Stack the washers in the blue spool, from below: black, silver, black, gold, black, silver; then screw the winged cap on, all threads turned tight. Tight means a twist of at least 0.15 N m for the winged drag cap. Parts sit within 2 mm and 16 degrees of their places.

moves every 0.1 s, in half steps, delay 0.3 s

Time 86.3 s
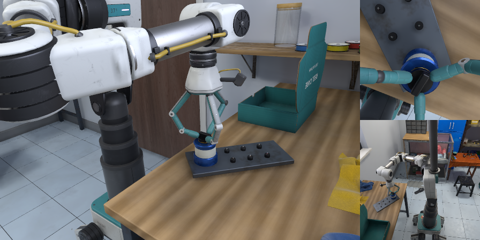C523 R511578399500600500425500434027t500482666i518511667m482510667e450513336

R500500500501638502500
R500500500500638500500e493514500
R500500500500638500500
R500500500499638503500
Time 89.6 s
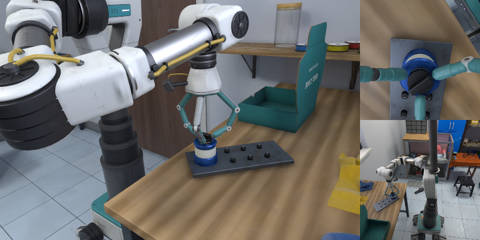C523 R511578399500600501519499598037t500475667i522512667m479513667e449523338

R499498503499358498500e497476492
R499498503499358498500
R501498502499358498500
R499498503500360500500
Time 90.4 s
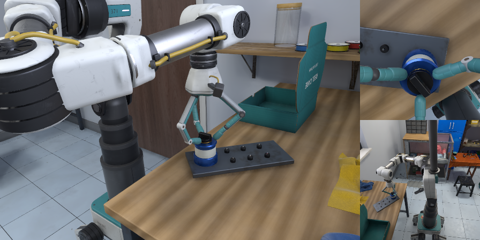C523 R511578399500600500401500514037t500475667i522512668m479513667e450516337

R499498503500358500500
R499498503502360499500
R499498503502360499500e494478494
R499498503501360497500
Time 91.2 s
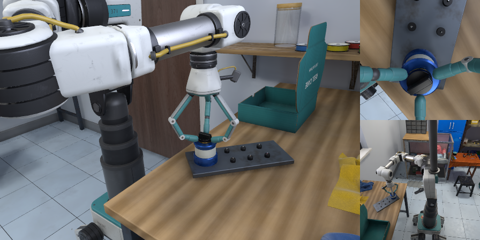C523 R511578399500600500490500401037t500475667i522512668m479513667e450511336

R499498503500360500500
R499498503500360500500
R499498503500382500500
R501498502500426500500
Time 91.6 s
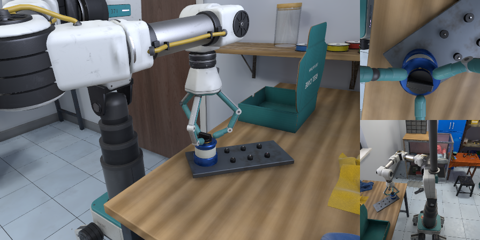C523 R511578399500600500565500424037t500475667i522512668m479513667e450509335

hold
hold
hold
hold
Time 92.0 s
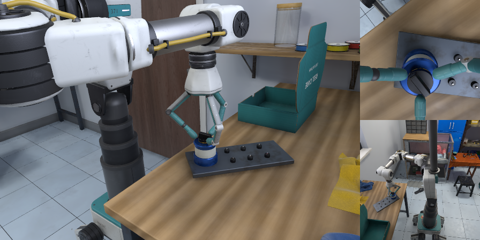C523 R511578399500600500598500482037t500475667i522512668m479513667e450507335

Rt500502501i497499500m502499501
Rt500504501i495497500m504497501
Rt500505500m504497500
Rt500505500i500500499m505497500
Rt500502498i497498498m503499498
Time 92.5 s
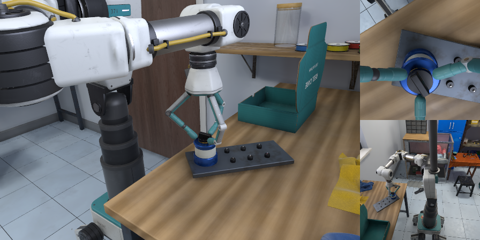C523 R512578399500600500599500486036t500475667i521512668m479513667e450507335

Rt500507496i491495495m508496496
R499498503t500509495i488493494m510494494
Rt500506497i491495496m507495496
R499498503500504500500t500501500i495497498m504497498
R499498503500530500500t500502499i494496497m505497497
R499500503500562500500t500503499m506497497
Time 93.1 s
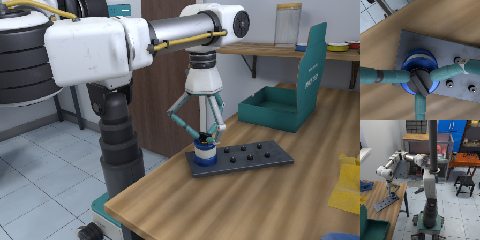C523 R512578399500600500599500486027t500482665i518511667m483510667e450507335

R499500503500598500500i493496497
R499500503500620500500t500504499m506496497e494506499
R499500503498634501500t500505498i491495496m507496496
R499500503498638501500m508495496
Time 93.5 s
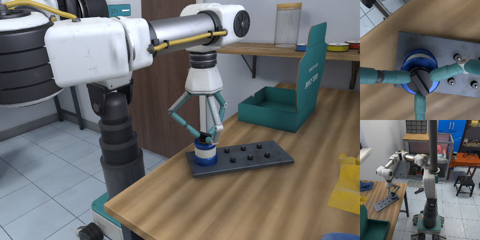C523 R512578399500600500596500472027t500481666i518510667m483510667e450508335

R499500503498640501500t500506497i490494495m509495495
R499500503500640500500t500507497i489494495m510495495
R499500503500642500500i489493494m511494494
R501500502498642501500t500508496i488493494
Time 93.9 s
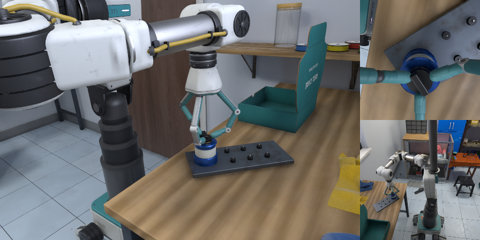C523 R511578399500600500554500416027t500481666i518510667m483510667e450509335

R501500502498640501500i487493493m512493493
R502500503498640501500t500509495i486492493m513493493
R501500502498640501500
R501500502498642501500e496510500
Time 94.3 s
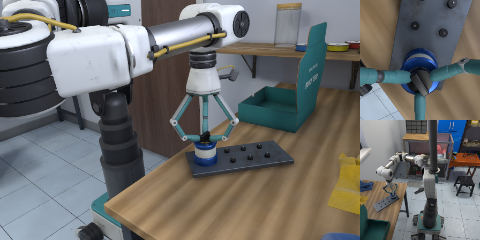C523 R511578399500600500477500403027t500481666i518510667m483510667e450512336

R501500502500642500500
R501500502500642500500
R501500502500640500500
R502500499501640502500
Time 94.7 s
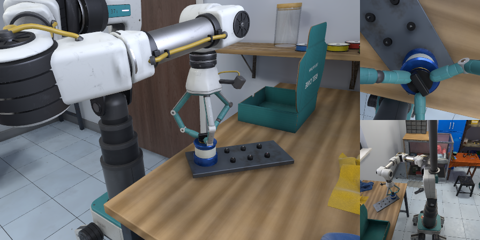C523 R511578399499600500414500449027t500482665i518511667m483510667e450514336

R500500500501640502500
R500500500501642502500t500510495i485492492m513492492
R500500500498642501500
R500500500499642503500
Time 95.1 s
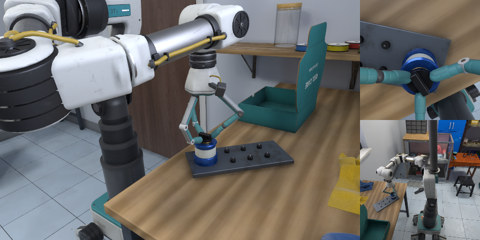C523 R511578399500600500403500526027t500482665i518511667m483510667e450517337

R500500500500642500500e492516503
R498500501500640500500
R498500501500628500500
R498500501501610502500m512489493
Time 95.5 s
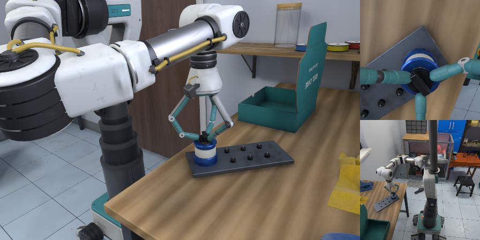C523 R512578399500600500452500588027t500482665i519510667m484511667e450520338

R498500501501574502500
R497500502500540500500i482495492m510488493
hold
hold
